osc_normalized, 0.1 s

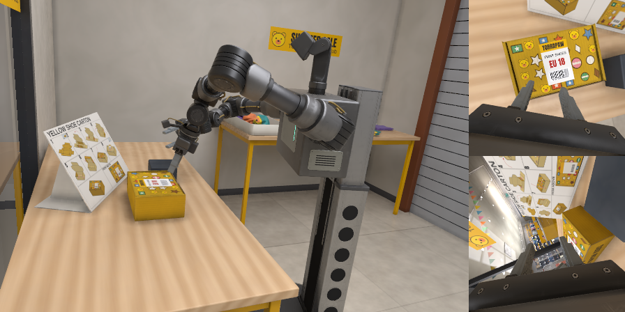R 595 -158 195, 69 69 -21, -23 -7 -97, 50. L 555 95 159, 34 -6 -94, -18 -98 0, 51. Base. Camera 510 1307 550, -13 -96 -27, -99 11 9

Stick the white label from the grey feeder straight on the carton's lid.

[0.000, 0.000, 0.000, 0.000, 0.000, 0.000, 0.09, -0.058, 0.096, 0.085, 0.000, 0.000, 0.000, 0.08, 0.000, 0.000, 0.000]
